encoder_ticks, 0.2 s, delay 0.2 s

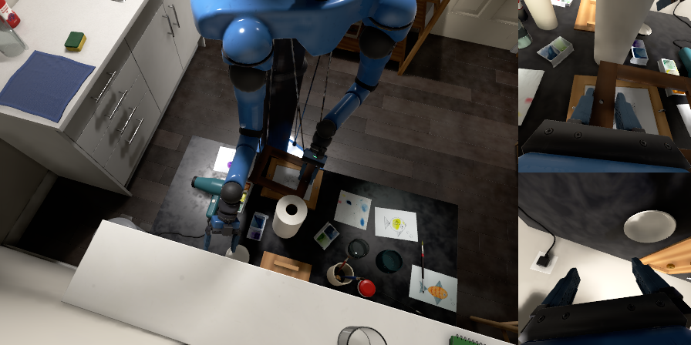R joints 31 -11 121 -4 -61 -26, 461 -457 130, 63 -44 -64, 23 89 -39, 94. L joints -58 -31 129 -16 -51 -160, 295 -39 93, 57 -51 -64, -67 -74 0, 39. Torso joints 644. Base. Camera 680 -398 1244, -38 14 -91, 32 95 2
2397,1928,3427,2002,1359,1753,94,1389,1698,3517,1871,1473,232,39,644,0,0,2048

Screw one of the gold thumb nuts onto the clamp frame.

2396,1927,3429,2002,1359,1753,94,1391,1696,3518,1874,1475,231,0,644,8,3,2077
